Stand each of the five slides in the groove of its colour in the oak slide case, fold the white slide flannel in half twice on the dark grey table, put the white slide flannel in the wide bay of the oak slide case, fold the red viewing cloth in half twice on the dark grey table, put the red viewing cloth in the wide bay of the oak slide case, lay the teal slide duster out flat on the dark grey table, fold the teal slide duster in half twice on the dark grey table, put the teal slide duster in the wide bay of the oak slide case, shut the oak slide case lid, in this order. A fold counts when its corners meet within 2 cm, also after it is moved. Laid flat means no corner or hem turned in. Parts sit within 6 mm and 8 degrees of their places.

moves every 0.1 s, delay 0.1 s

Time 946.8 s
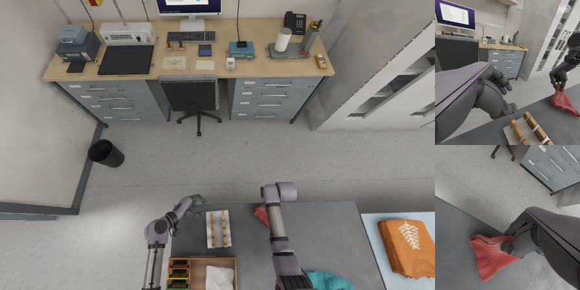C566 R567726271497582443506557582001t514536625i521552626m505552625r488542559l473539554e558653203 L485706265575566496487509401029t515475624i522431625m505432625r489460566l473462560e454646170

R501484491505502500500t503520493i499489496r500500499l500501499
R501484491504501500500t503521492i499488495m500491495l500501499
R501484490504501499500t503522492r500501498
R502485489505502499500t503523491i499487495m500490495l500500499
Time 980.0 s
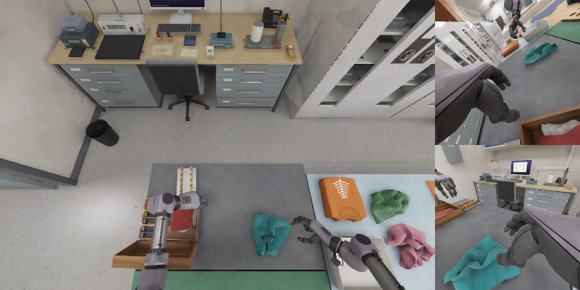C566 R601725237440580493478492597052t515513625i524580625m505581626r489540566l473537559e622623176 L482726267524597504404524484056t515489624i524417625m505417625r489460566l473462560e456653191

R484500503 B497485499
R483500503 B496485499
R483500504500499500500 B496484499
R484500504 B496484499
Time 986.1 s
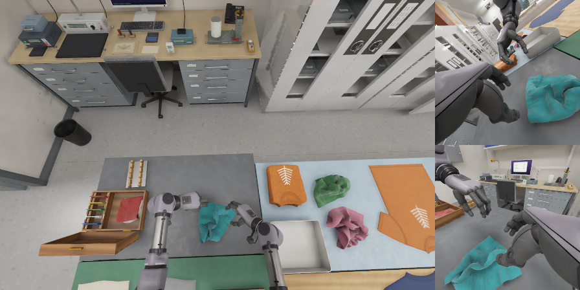C566 R513725254440579491474492596052t515513625i524580625m505581626r489540566l473537559e545645169 L473726267524597504404524484056t515489624i524417625m505417625r489460566l473462560e447653191

R500522500e500522500 L500522500e500521500
R500521500e500521500 L500521500e500521500
R500514500e500516499 L500514500e500517499
R500506500
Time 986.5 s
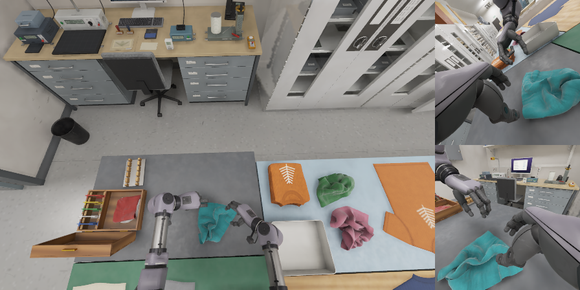C566 R512727258440579490473492596052t515513625i524580625m505581626r489540566l473537559e544648173 L472727270524597504404524484056t515489624i524417625m505417625r489460566l473462560e447656195

hold
R500500500
hold
hold
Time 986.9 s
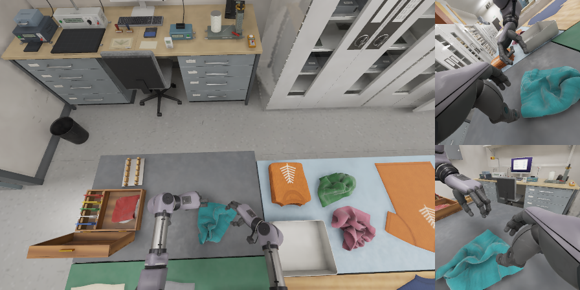C566 R517727252440579491474492596052t515513625i524580625m505581626r489540566l473537559e549648167 L477727264524597504404524484056t515489624i524417625m505417625r489460566l473462560e452655189

R500504501500499499500t500503500i500497500m500497500 L501504501500501501500t500498500i500502500m500502500
R500508503501498499500t500505500i500495500m500494500 L502507501t500494500
R501511504502498499500t500505500i500495500 L503508501500501502500t500498500m500501500
R501512503502498498500t500505500i500495500m500494500 L503509501500502502500i500501500m500501500
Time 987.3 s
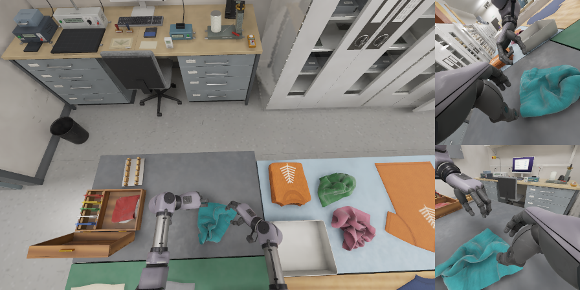C566 R517729253441580490472491596045t515516625i523577625m505576626r489540566l473537559e550648168 L478729265523597504404523485052t515486624i524419625m505419625r489460566l473462560e452655190

R500514503501497498500t500504500i500496500 L504510501499502502500
R499515504501497498500t500504499m500497499 L503511502499502503500
R500516504502496498500t500501500m500500499 L504512502500502503500
R501516502502496498500t500501500 L504513501500502503500
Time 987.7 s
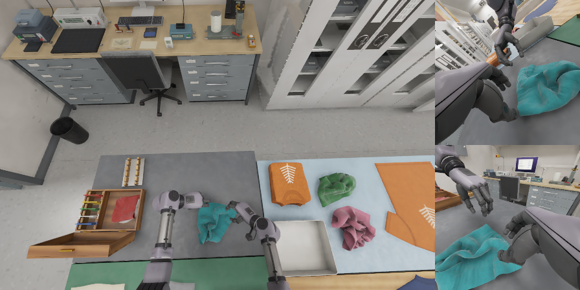C566 R517736254444582490468490594035t515522624i523572625m505571625r489540566l473537559e551650172 L479734265519598503403520488052t515486624i524420625m505419625r489460566l473462560e455655193

R501517502502497498500 L503513500500502503500
R500517501502497498500 L502513500500503503500
R500516500 L501513501500503503500
R500515501501498499500 L501513501499502503500
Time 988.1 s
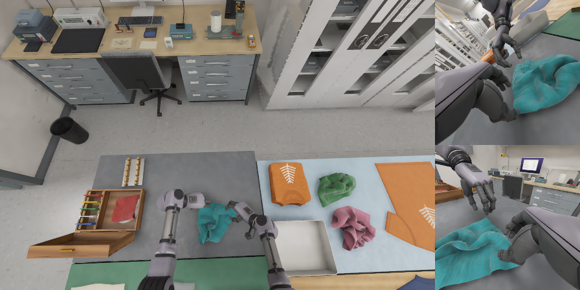C566 R517743255446584489463488592036t515522624i523572625m505572625r489540566l473537559e552652178 L480740265515599502402515492052t515486624i524420625m505419625r489460566l473462560e457655197

R500514500 L501513500499502502500
R500513500 L501513500
R500512500 L500513500500501501500
R500510500 L500512500500500501500
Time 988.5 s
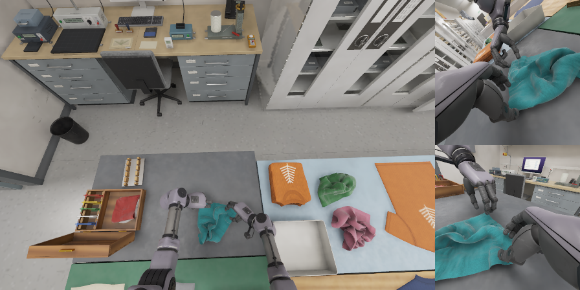C566 R517749255447584489461487591036t515522624i523572625m505572625r489540566l473537559e554654183 L481746265513599500401513494052t515486624i524420625m505419625r489460566l473462560e457655201

R500508500 L500511500
R500506500 L500510499
R500505500 L500509501
R500504500 L501508500
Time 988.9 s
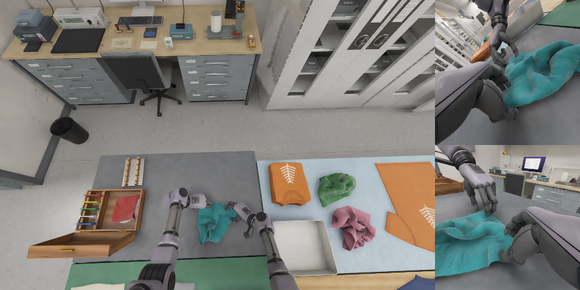C566 R517752255447584489461487591036t515522624i523572625m505572625r489540566l473537559e554654186 L481750265512599501401512494052t515486624i524420625m505419625r489460566l473462560e457655205

hold
L500501500
R500501500
Rt499499500
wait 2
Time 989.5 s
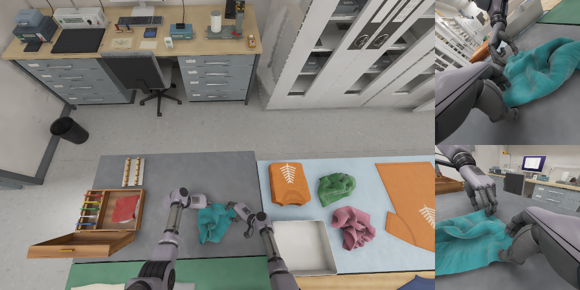C566 R517753255447584489461488591035t516522624i523572625m505572625r489540566l473537559e554655187 L481752265512599501401512494052t515486624i524420625m505419625r489460566l473462560e456655206

Rt499503500i500496500m500497500 Lt500497500i500503500m500503500
Rt499504500i500495500m500496500 Lt500495500i500505500m500505500
Ri499495500m500496501 Li500505500m500505500
Rt499504500i499495500m500496501 Lt500496500i500505500m500505500
Rt499504500i499495500m500495500 Lt500496500i500505500m500505500
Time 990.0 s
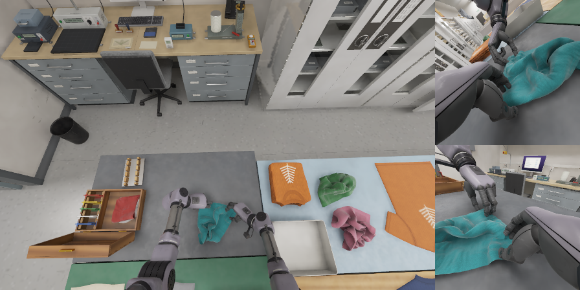C566 R517753255447584489461488591027t516526624i522567625m505568625r489540566l473537559e554654187 L481752265512599501401512494042t515482624i523425625m505425625r489460566l473462560e456655206

Rt499504500i499494500m500495500 Lt500496500i500505500m500505500
Rt500504500i499494500m500494500 Lt500496500i500505500m500505500
Rt500504500i499494500m500495500 Lt500496500i500505500m500505500
Rt500504500i499494500m500494500 Lt500496500i500505500m500505500
